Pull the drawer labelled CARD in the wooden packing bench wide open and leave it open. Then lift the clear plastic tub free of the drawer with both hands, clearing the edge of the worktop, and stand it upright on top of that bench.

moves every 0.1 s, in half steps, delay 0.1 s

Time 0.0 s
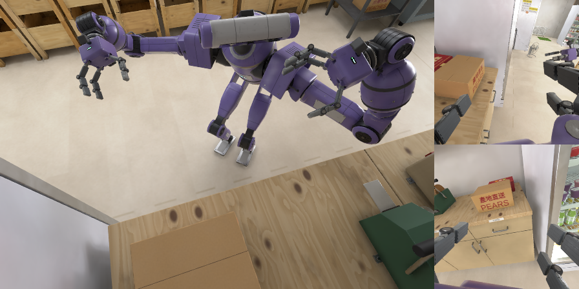C561 R411647382534536413411542482128e400688491 L552613348411534469459468585128e639669359

hold
R500496500 L500496500
R502486501e502482507 L501486503e501486503
R501472503e502466512 L501474503e502474505
R501462503e502454512 L503462503e503464508
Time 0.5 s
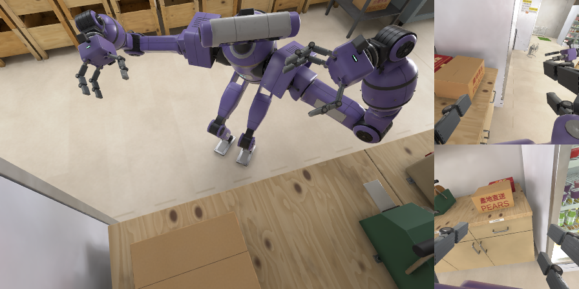C561 R411645382534536413411542482128e400686491 L552610348411534469459468585128e639668359

R499454502500500500500e503448510 L502454501e505456509
R500448500e503442510 L500450500e505450509
R500452500e503446510 L499454502e505454509
R500456500e503450508 L500456500e505456509
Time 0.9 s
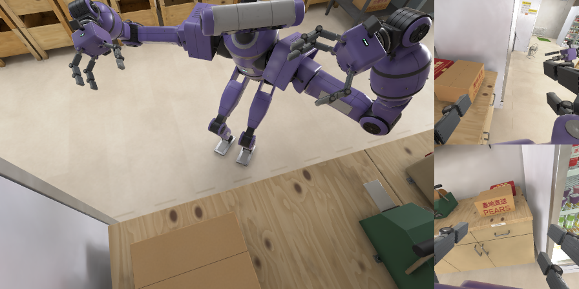C561 R411634382534535413411542482128e400675493 L552600349411534470459468585128e640658361

R500458500e503452508 L500456500e503458508
R500456500e502450507 L500456500e503456508
R500460500e502454507 L500460500497500501500e504462506
R500466500e502460505 L500464500e504466506
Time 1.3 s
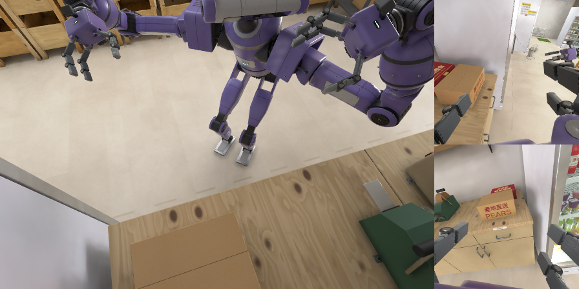C561 R411624382534535413411541482128e401663495 L552590349411534470459468585128e641647363

R498464499e502460505 L500464500e504462506
R498460499e502456505 L501462498e504460506
R500458500e502454505 L501458498e502458505
R500456500e502450507 L500456500e502454505
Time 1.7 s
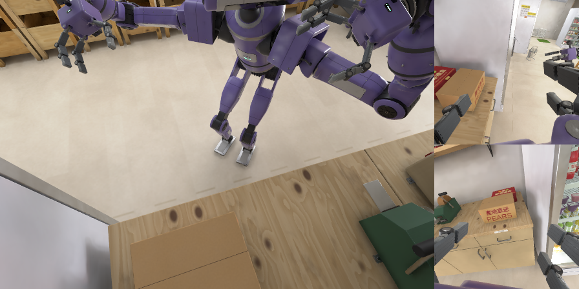C561 R411616382534535413411542482128e401653496 L552581349411533469459469586128e642639364

R500464500e502456507 L498464499e504460506
R500470500e502464505 L498468499e504466506
R501468498e504462506 L499468497502500501500e502464505
R499470497e505460509 L501472498e502468505
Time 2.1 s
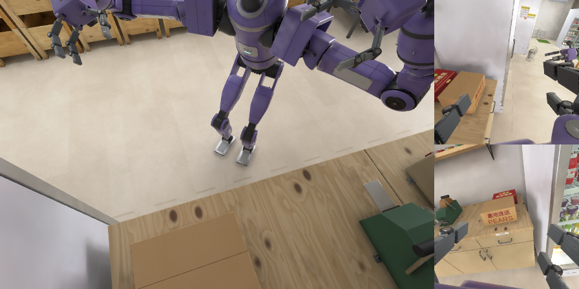C561 R411608382534536413411541482128e401644497 L552573349411533469459469586128e642630366

R498484499e504470510 L501482498e503480503
R498498499 L499494497e501492503
L498500499501500498500e502498501
hold
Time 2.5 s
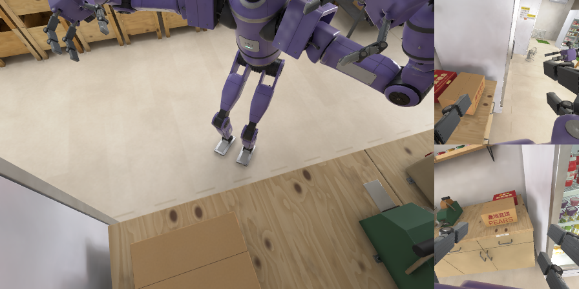C561 R411605382534536413411542482128e402637499 L552570348411533470459468585128e643626367

L500498500
hold
R503502499500500500496
R507516492503502497500
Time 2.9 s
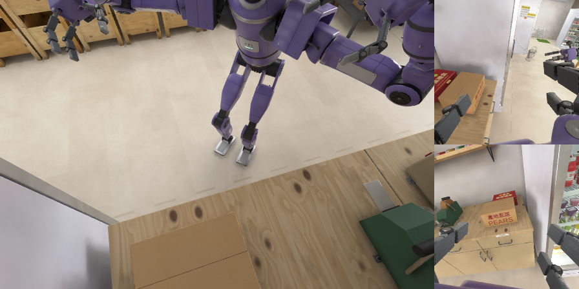C561 R411605382534536413411541482128e402637499 L552570348411534470459468585128e643625367

R515534484505506493487
R525554475506508490500
R532570468510510487487
R536578463512512485500
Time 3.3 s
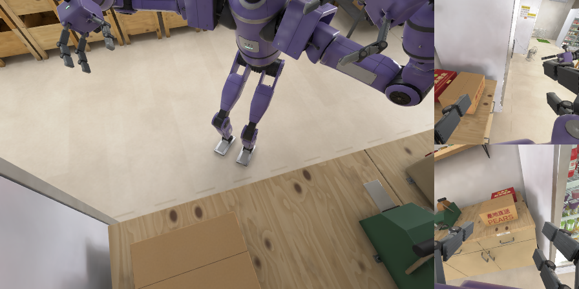C561 R415614377532537413413548488113e402639500 L552570348411534470459468585128e643625367

R537584461512512485487
R537586461511512483500
R539586462511512483487
R539586462511514483500
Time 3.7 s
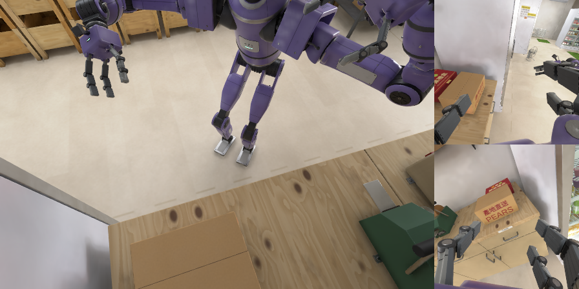C561 R423633369529542414419559501093e403638501 L552570348411534470459468585128e643625367

R537586461512514485488e492486476
R537584461512512485500e491498464
R537584461511512483490e492520460
R537586461511514483500e496546451
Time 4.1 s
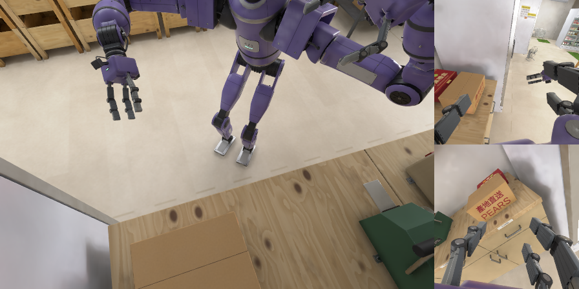C561 R432652360526547415427567515074e401635495 L552570348411534470459468585128e643625367

R539586462513512484491
R539588462513512484500
R538586459512514485492
R538586459512514485500
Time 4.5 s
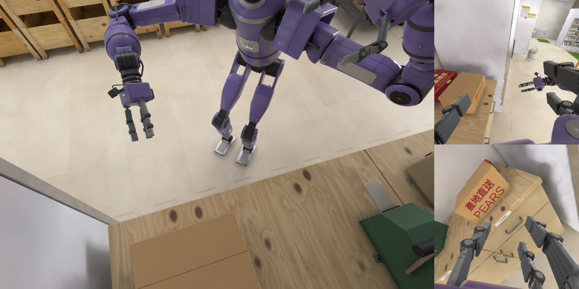C561 R441672351524551417438574527058e401649484 L552570348411534470459468585128e643625367

R537584461511512483492
R537586461511512483500
R539586462512514485493e537572450
R540586460512514485500e541564452
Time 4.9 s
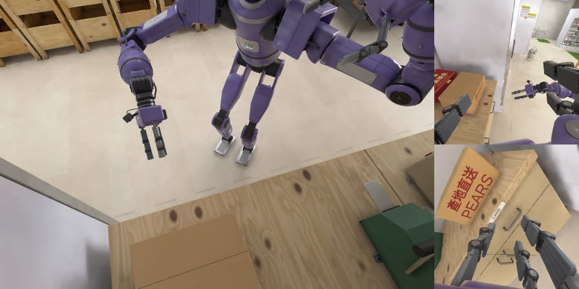C561 R449691342523555420451578540042e408668472 L551570348411534470459468585128e643625367

R538584459513512484494
R537584456513512484500
R535582454512514485497
R535576445510514485500
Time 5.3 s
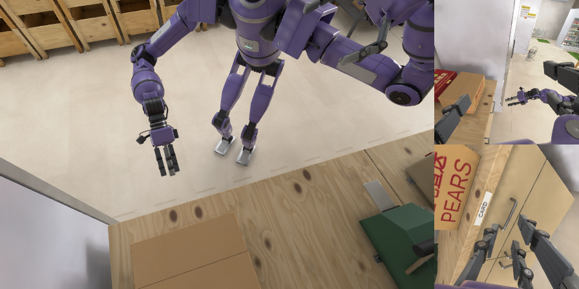C561 R458710333523560424465578551030e418682461 L551570348411534470459468585128e643625367

R531570439510512487500
R524556439509510488500e540520436
R518542443507508492500
R511528457505506493500
